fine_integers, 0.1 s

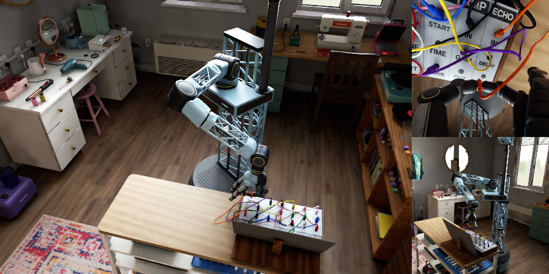R 326 558 91, 6 -3 -100, 77 -64 7, 6, tips 0 -17 157, 30 105 172, 0 12 159, -30 97 175. Base. Camera 1189 1318 1410, -46 -62 -63, -80 60 0
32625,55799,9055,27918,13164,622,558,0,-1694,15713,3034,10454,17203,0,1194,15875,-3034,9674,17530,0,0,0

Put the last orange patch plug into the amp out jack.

31772,56566,9027,29362,9392,637,0,0,231,14484,3034,10054,17403,0,-1650,13832,-3034,9482,17601,-1,3,0
